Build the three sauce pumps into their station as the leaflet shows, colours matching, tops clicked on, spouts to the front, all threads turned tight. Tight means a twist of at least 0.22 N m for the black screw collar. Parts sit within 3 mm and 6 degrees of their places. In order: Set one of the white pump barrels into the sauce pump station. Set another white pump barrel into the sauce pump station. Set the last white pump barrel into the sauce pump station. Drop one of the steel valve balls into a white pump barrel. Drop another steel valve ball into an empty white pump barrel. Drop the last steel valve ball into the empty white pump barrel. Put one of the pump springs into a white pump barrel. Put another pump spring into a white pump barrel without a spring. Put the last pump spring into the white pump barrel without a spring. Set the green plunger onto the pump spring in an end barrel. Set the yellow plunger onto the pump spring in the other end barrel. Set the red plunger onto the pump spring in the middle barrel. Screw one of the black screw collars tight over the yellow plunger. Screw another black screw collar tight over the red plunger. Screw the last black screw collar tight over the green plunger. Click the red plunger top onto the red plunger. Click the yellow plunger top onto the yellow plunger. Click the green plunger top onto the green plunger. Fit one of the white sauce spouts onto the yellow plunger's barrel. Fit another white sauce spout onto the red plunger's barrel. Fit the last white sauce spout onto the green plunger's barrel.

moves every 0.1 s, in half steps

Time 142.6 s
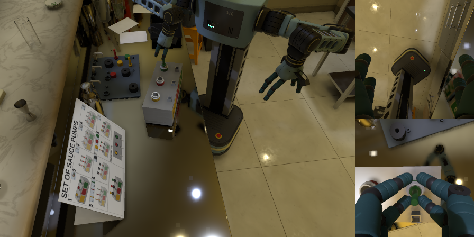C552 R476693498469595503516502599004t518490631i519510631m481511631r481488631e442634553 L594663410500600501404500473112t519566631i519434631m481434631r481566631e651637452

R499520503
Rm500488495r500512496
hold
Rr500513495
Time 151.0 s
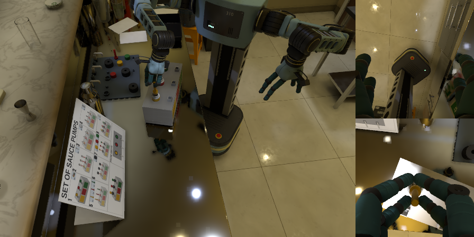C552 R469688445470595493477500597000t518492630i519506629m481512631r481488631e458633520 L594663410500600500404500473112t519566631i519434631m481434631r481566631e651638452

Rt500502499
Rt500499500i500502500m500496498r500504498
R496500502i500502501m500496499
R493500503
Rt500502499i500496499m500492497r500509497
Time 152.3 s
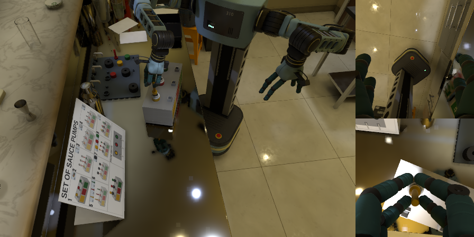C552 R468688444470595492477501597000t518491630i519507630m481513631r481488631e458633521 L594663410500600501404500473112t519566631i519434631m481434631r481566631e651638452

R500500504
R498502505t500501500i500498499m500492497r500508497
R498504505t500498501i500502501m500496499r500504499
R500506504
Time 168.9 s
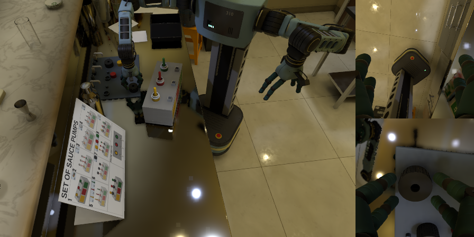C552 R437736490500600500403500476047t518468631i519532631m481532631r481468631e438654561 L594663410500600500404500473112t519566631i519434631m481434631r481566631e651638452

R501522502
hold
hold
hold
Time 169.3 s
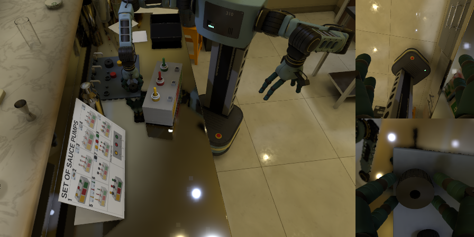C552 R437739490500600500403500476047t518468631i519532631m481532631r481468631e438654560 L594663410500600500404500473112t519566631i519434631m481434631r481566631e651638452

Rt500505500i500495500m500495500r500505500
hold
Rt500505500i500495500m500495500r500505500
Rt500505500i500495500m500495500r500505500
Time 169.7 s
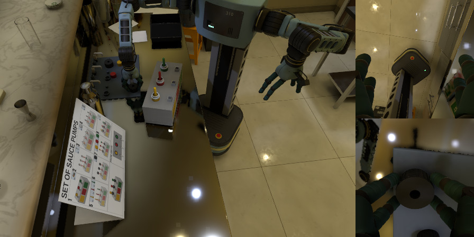C552 R437739490500600500403500476038t518473631i519528631m481527631r481473631e438654560 L594663410500600500404500473112t519566631i519434631m481434631r481566631e651638452

Rt500503499i500496499m500496499r500504499
Rt500512497i500482495m500482495r500518495
Rt500519493i500472489m500472489r500527489
Ri500474490m500474490r500525490
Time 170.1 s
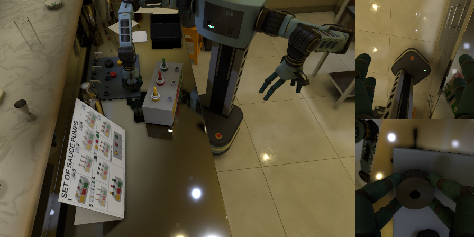C552 R437739490500600500403500476030t519477630i519524631m481523630r481478630e438654560 L594663410500600500404500473112t519566631i519434631m481434631r481566631e651638452

R501494502t500513496i500480493m500480493r500519494
R501472502t500510497i500483495m500484495r500515496
R503444501t500509497i500484495m500485495r500514496
R507412495500496500500t500509498i500485496m500486496r500513496
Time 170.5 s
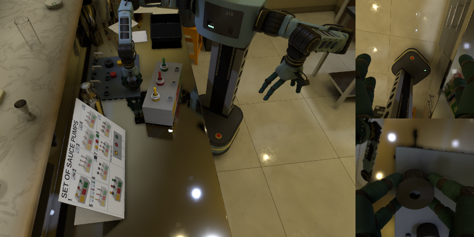C552 R437733489500600500403500476031t519477630i519524631m481523630r481477630e438653562 L594663410500600501404500473112t519566631i519434631m481434631r481566631e651638452

R512388487500492500500i500484495m500485495r500514495
R523378476500486500500t499511497i500482494m500483494r500517494
R533376463500480500500t499513496i500480493m500481493r500519493
R544384450500474500500m500480493e506460452
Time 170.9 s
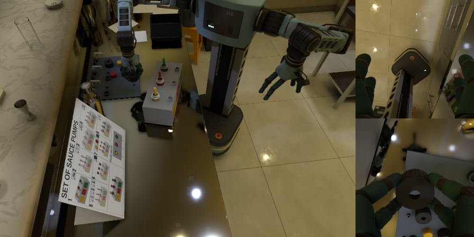C552 R441712485500600499405499467031t519477630i519524631m481523630r481477630e438648562 L594663410500600500404500473112t519566631i519434631m481434631r481566631e651638452

R552392438502468499500m500481493e511454437
R561404428502462499500
R567414419502458499500t500508498i500487497m500487497r500512497
R573426414500454500500
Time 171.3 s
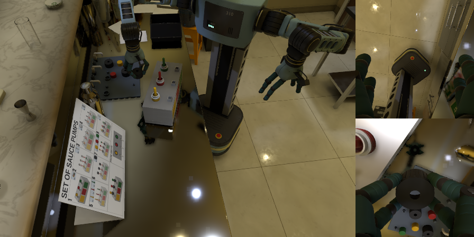C552 R451696471500600500415500447031t519477630i519524631m481524631r481477630e441640550 L594663410500600500404500473112t519566631i519434631m481434631r481566631e651638452

R577436408500452500500
R580448405498450501500i500485496m500486496r500513496
R580462405497450499500t500510498i500484495m500484495r500515496
R576486411497452499500t500511497i500482494m500483494r500516495
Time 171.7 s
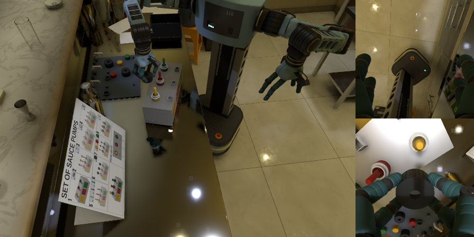C552 R465687454500600501435500424031t519477631i519524631m481524631r481477630e449636532 L594663410500600500404500473112t519566631i519434631m481434631r481566631e651638452

R567510421497458499500
R544536450498472501500t499510497i500483495r500515495
R521548477t499509497i500485495m500485495r500514495
R503540497m500486496r500514496
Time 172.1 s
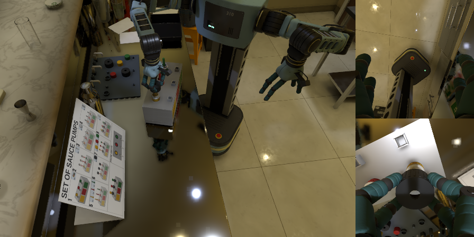C552 R473693445500600501448500414031t519477630i519524631m481523631r481477630e456639521 L595663410500600501404500473112t519566631i519434631m481434631r481566631e651638452

Rr500513496
Rt500508498i501487496m501487496r501512496
Ri501488497m501489497r501511497
Rm501488496
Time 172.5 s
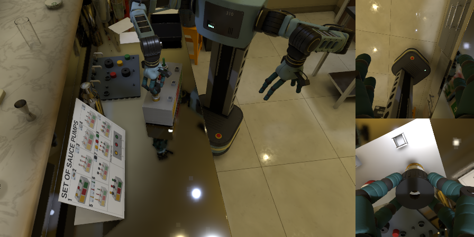C552 R472695445500600500448500414031t519477630i519524631m481523631r481477631e455640521 L594663410500600500404500473112t519566631i519434631m481434631r481566631e651638452

Ri501487496
R498500505
R496502506i501487496m501488496
R496506506i501487496r501512496
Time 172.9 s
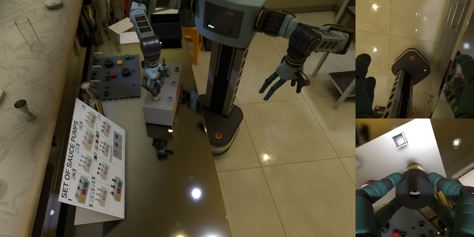C552 R472695446500600500448500415031t519477630i519524631m481523631r481477631e455640521 L594663410500600501404500473112t519566631i519434631m481434631r481566631e651638452

R497508503e503498497
R499512503
R501514502
R502518504i501486496m501487496r501513496
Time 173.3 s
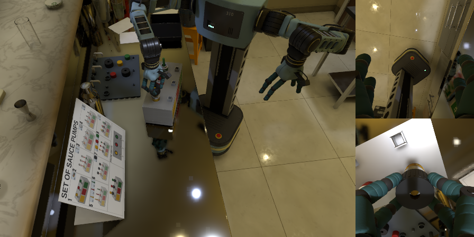C552 R472697446500600500448500415031t519477630i519524631m481524630r481477630e455640521 L594663410500600501404500473112t519566631i519434631m481434631r481566631e651638452

R500516504
R499510503
hold
hold
hold
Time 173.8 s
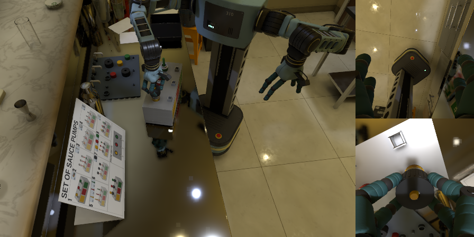C552 R472699446500600500448500415031t519477630i519524631m481523630r481477630e455641521 L594663410500600501404500473112t519566631i519434631m481434631r481566631e651638452

R500510504
R500522504
R500528504
R499526503
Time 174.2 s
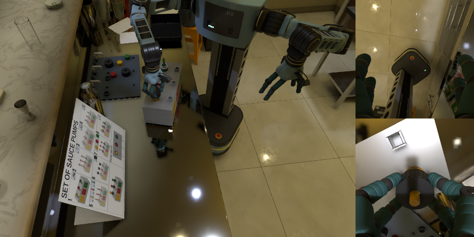C552 R472703446500600500448500415031t519477630i519524631m481523630r481477630e455642521 L594663410500600501404500473112t519566631i519434631m481434631r481566631e651638452

R499522503
R499516503
hold
hold
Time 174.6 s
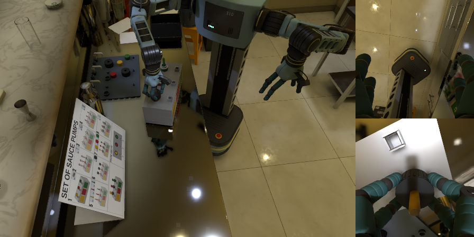C552 R472706446500600500448500414031t519476630i519524631m481523630r481477630e455644520 L594663410500600500404500473112t519566631i519434631m481434631r481566631e651638452

R499500503t499509498i501485496m501486496r501514496
Ri501486496m501487496r501513496
Ri501486496m501487496r501513496
R499500503500508500500i501487496m501487496r501513496
R499500503500544500500t500508498i501487496m501487496r501512496
R499500503500586500500i501487496m501487496r501512496
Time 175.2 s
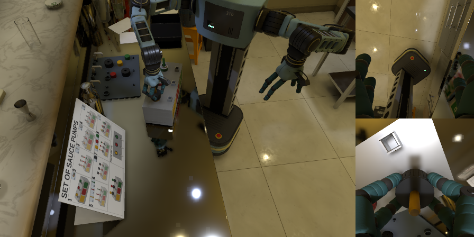C552 R472706446500600500436500423031t519476631i519524631m481523630r481477630e455643520 L594663410500600501404500473112t519566631i519434631m481434631r481566631e651638452

R499502503500616500500i501487496m501487496r501512496
R499502503500628500500t499510497i501485495m501485495r501515495
R499500503500630500500t499512497i501482494m501483494r501518494e504490498
R499500503500632500500t499513496i501480493m501480493r501520493
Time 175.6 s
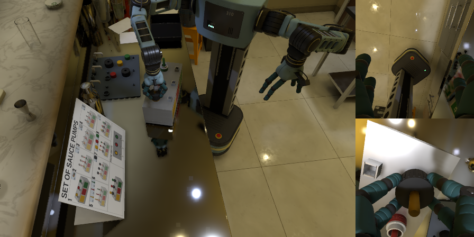C552 R472706446500600500401500489031t518476631i519523631m481523630r481477630e455643520 L594663410500600500404500473112t519566631i519434631m481434631r481566631e651638452

R499500503500632500500i501480493m501480493r501520493
R499500503500632500500i501480493m501480493r501520493
R499500503500630500500t500513496i501480493m501480493r501519493
R497500503500630500500i501481493m501480493r501519493e506486498
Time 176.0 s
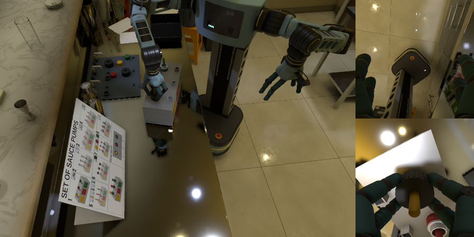C552 R472706446500600500423500563031t518476630i519523631m481523630r481477630e455641520 L594663410500600501404500473112t519566631i519434631m481434631r481566631e651637452

R497500503500630500500i501481493m501481493r501519493
R499500503500632500500
R499500503501632502500
R497500503501632502500i501480493m501480493r501520493
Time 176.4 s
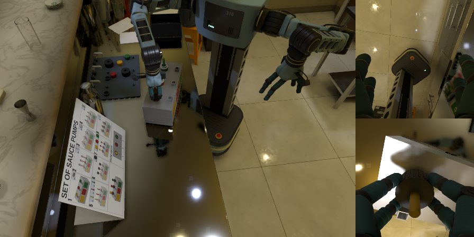C552 R472706446500600500492500600030t519477630i519523630m481523630r481477630e456639520 L594663410500600501404500473112t519566631i519434631m481434631r481566631e651638452

R497500503500630500500
R497500503500630500500
R497500503500630500500
R497500503500632500500i501480493m501480493r501520493
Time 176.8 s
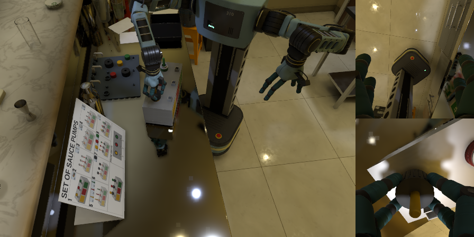C552 R472706445500600500565500576030t519477630i519523630m481523630r481477630e457637520 L595663410500600501404500473112t519566631i519434631m481434631r481566631e651638452

R498500505500632500500i501480493m501480493r501520493e509486494
R498500505502632499500i501480493m501480493r501519493
R498500505502630499500i501481493m501480493r501519493
R500500504500630500500i501480493m501480493r501519493
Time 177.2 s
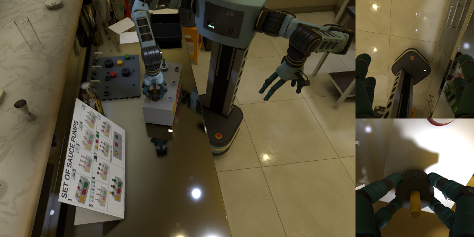C552 R472706445500600500600500506030t519477630i519523630m481523630r481477630e458635520 L594663410500600501404500473112t519566631i519434631m481434631r481566631e651638452

R500500504500630500500i501480493m501480493r501519493
R500500504500632500500i501480493m501480493r501520493
R500500504502632499500i501480493m501480493r501520493
R500500504502624499500i501480493m501480493r501520493e514484492
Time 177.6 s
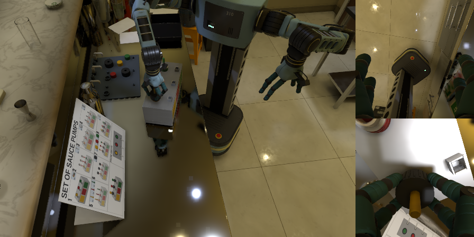C552 R472706445500600500574500432030t519477630i519523630m481523630r481477630e459632519 L594663410500600501404500473112t519566631i519434631m481434631r481566631e651638452

R500500504500586500500i501480493m501480493r501520493
R500500504500544500500i501480493m501480493r501520493
Ri501480493m501480493r501520493
Rt499511497i501482494m501482494r501517494
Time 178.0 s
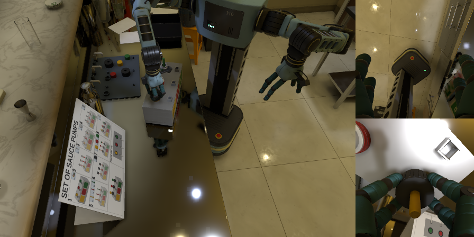C552 R472706446500600500552500414031t518477630i519523630m481523630r481477630e460630519 L594663410500600501404500473112t519566631i519434631m481434631r481566631e651638452

Rt499513496i501480493m501480493r501520493
Rt500510497i501485495m501485495r501515495
R500500504500498500500t500503499i500495499m500495499r500505499
R500500504500494500500t500499500i500501500m500501500r500499500
R500500504500482500500t500497500i500503500m500503500r500497500
R500500504500466500500t500496500i500504500m500504500r500496500
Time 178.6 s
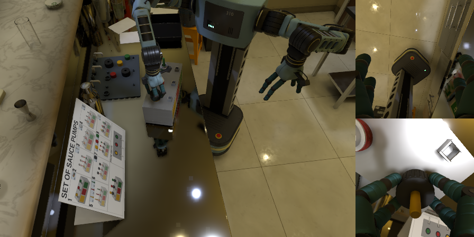C552 R472706446500600500557500418036t519475630i519527631m481526630r481475630e460631519 L594663410500600501404500473112t519566631i519434631m481434631r481566631e651638452

R499500503500432500500
R499500503499400498500
R499500503499378498500t500499500
R499500503500372500500t500499500m500501500r500498500
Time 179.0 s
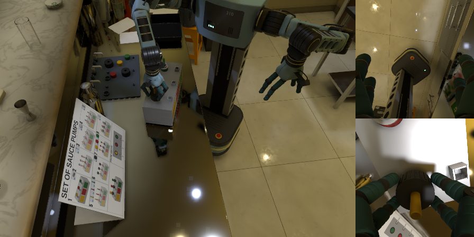C552 R472706446500600500593500464040t519472630i519529631m481528630r481473630e459633519 L594663410500600501404500473112t519566631i519434631m481434631r481566631e651638452

R499498503498370501500t500499500i500501500
R501498502498368501500t500498500m500501500
R502498504500368500500t500499501m500501501r500498501
R500500504500368500500
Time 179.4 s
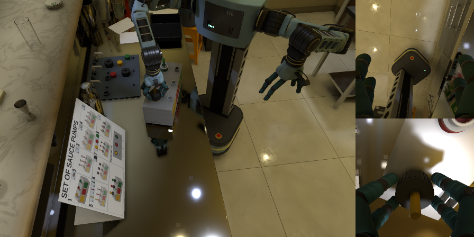C552 R472706446500600500591500542043t519470631i519529631m481529631r481471631e457636520 L594663410500600501404500473112t519566631i519434631m481434631r481566631e651638452

R499500503500368500500e498510501
R499500503499368498500
R499500503500368500500
R499498503500368500500
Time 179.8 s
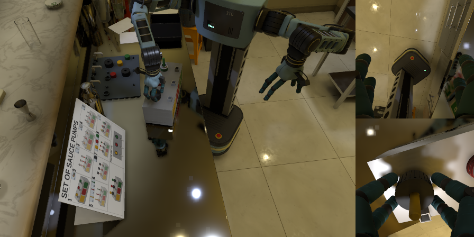C552 R472706446500600501532500595043t519470631i519529631m481530631r481470631e457638520 L594663410500600501404500473112t519566631i519434631m481434631r481566631e651638452

R499498503498370501500
R500500504497370499500
R500500504499368498500
R499498503500368500500
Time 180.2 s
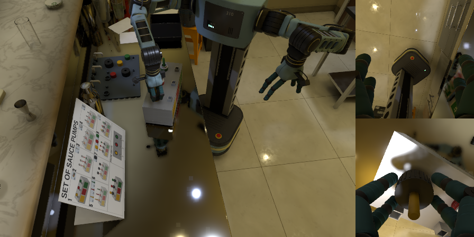C552 R472706446500600500454500589043t519470631i519529631m481530631r481470631e456640520 L594663410500600501404500473112t519566631i519434631m481434631r481566631e651638452

R499498503500368500500e501506497
R501500502500368500500
R501500502497368499500
R499500503499368498500
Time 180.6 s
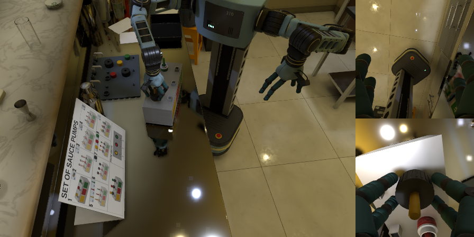C552 R472706445500600500404500529043t519470631i519529631m481530631r481470631e455641520 L594663410500600501404500473112t519566631i519434631m481434631r481566631e651638452

R497498503499368498500
R500498504500370500500
R500498504498370501500
R499500503498368501500e501502497
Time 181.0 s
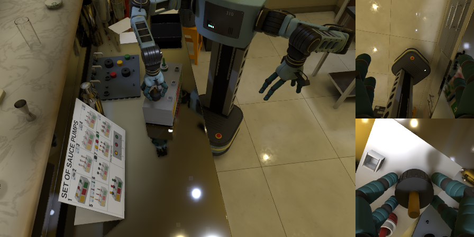C552 R472706446500600500413500451043t519470631i519529631m481530631r481470631e455643520 L594663410500600501404500473112t519566631i519434631m481434631r481566631e651638452

R499500503500368500500
R499500503500368500500
R501498502500368500500
R500500504500376500500
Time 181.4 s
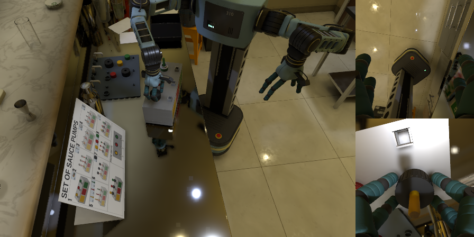C552 R472706446500600500475500403043t519470631i519529631m481530631r481470631e455644521 L594663410500600501404500473112t519566631i519434631m481434631r481566631e651638452

R500500504500412500500
hold
hold
hold
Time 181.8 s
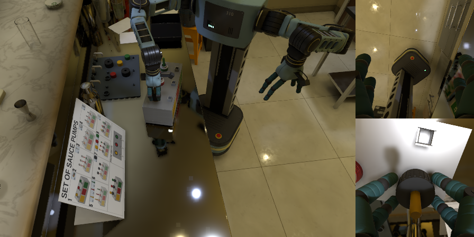C552 R472706446500600500503500400043t519470631i519529631m481530631r481470631e454645521 L594663410500600501404500473112t519566631i519434631m481434631r481566631e651638452

hold
R499498503500502500500t500506500i500496501m500494500r500505500
R499498503500506500500
R501498502500518500500i500495500r500505500
R501500502500534500500t500503499m500496499r500504499
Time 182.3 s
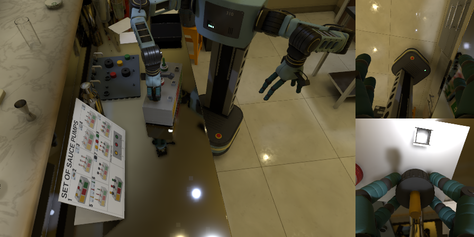C552 R472706446500600500497500400035t519475632i519526631m481526632r481474631e454645520 L594663410500600501404500473112t519566631i519434631m481434631r481566631e651638452

R499500503500568500500t500508497i500488496m500488496r500512496
R499500503500600500500t500514496i500481494m500479493r500519494
R499498503500622500500t500515495i500479493m500478492r500520493e504492498
R499498503500628500500t500516495i500479493m500477492r500520493
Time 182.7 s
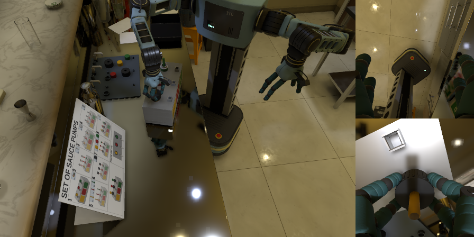C552 R472707446500600501441500419031t519476631i519524630m481523631r481477630e455644520 L594663410500600501404500473112t519566631i519434631m481434631r481566631e651638452

R499498503500630500500t500515495i500480493m500478492
R499498503498632501500t499514496i500481494m500480493r500518494
R499498503498632501500t499513496i500482494m500481493r500517494
R499498503498632501500i500483494e504488498
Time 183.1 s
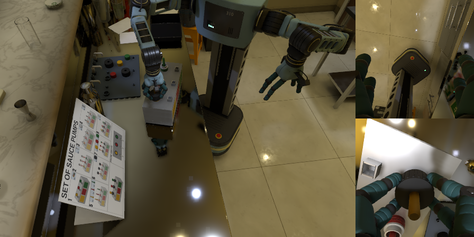C552 R472707446500600500401500486031t519476631i519523630m481523631r481477630e455643520 L594663410500600501404500473112t519566631i519434631m481434631r481566631e651638452

R499498503500632500500m500482494r500516495
R499498503500632500500t500512496
R499498503500632500500
R499498503500632500500
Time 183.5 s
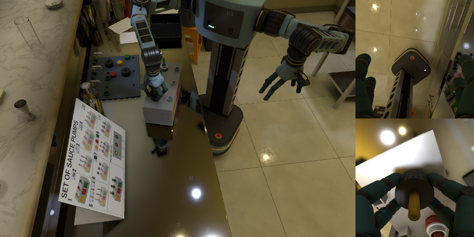C552 R472707446500600500421500561031t519476630i519523630m481523631r481477630e455641520 L594663410500600501404500473112t519566631i519434631m481434631r481566631e651638452

R499498503500632500500t500513496m500481493r500517494
R499498503500632500500t500514496i500482494m500480493r500518494
R497498503500632500500e507484495
R497498503501632502500
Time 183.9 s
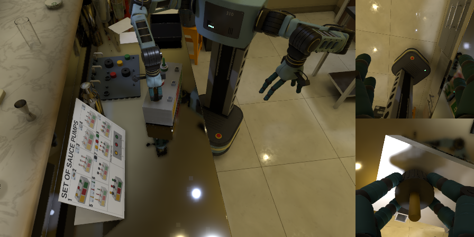C552 R472707446500600500490500599031t519476630i519523630m481523631r481477630e456640520 L594663410500600501404500473112t519566631i519434631m481434631r481566631e651638452

R497498503501632502500
R497498503501630502500
R497498503500630500500
R497498503500632500500
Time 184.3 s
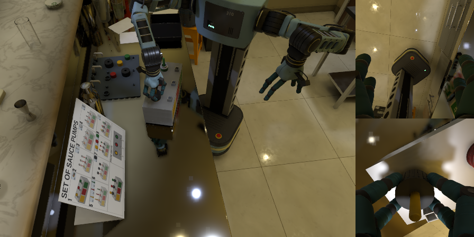C552 R472707445500600500564500577031t519477630i519524631m481523631r481477630e457638520 L594663410500600501404500473112t519566631i519434631m481434631r481566631e651638452

R498498505500632500500
R498498505500632500500
R498498505500632500500t499512496i500483494m500481493r500516494
R498498505502632499500e512484493
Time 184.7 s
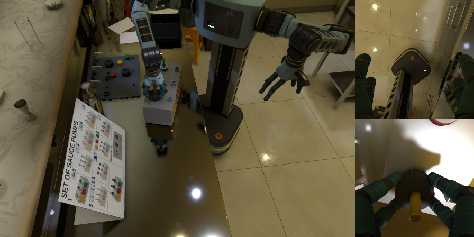C552 R472707445500600499600500507031t519477630i519524631m481523631r481477630e457636520 L594663410500600501404500473112t519566631i519434631m481434631r481566631e651638452

R500498504502632499500
R500498504502632499500
R500498504500632500500t500513496i500481493m500479492r500517494
R500498504500624500500
